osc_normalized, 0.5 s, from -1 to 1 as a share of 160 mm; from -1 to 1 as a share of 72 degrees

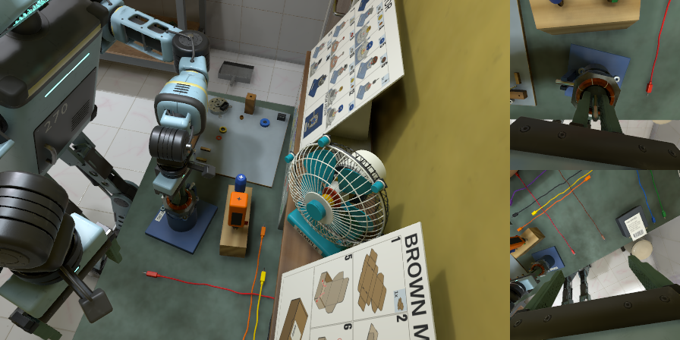R 499 -439 423, 0 -1 -100, -16 -99 0, 110. L 459 -102 143, 1 0 -100, -8 -100 0, 18. Base. Camera 728 -528 943, -11 58 -81, 95 30 9

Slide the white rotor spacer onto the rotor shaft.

[0.000, 0.000, 0.000, 0.000, 0.000, 0.000, -1.00, 0.000, 0.000, 0.178, 0.000, 0.000, 0.000, 0.68, 0.000, 0.000, 0.000]
